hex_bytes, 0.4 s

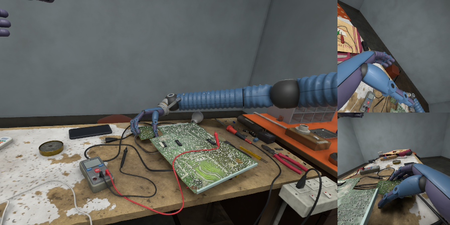R -54 375 676, -5 55 -84, -97 -23 -9, 70, tips 17 -5 143, 23 77 142, 5 84 143, -10 83 138. L -244 -22 343, 44 8 89, 88 -25 -41, 116, tips 15 27 139, 23 -111 142, 6 -111 142, -11 -111 137. Camera 1152, 4 37 93, 100 -10 0

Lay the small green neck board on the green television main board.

9239126537FF80080084F8008008008008008008008008008008008007FE7F98037FF800800000800800800800800800800800800800800800
